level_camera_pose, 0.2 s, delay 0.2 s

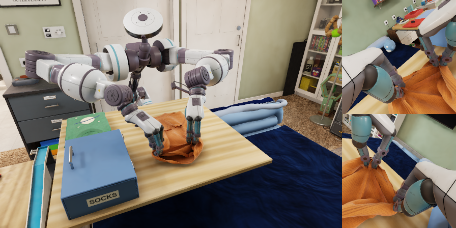R -65 491 654, 19 98 -7, 71 -19 -68, 0, tips 20 46 154, 29 64 155, 6 66 155. L 67 470 695, -8 98 -18, -3 17 98, 0, tips 17 -47 154, 30 -63 155, 6 -65 156. Base. Camera 1407, -1 46 89, 100 2 0
R484623414519598493571481432000t500500500i500500500m500500500 L517618424492598482497517598000t500500500i500500500m500500500 B500500500

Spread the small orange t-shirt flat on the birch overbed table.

Rt504534486i500477490m501489494 L518617424t504492498i500504499m500506497
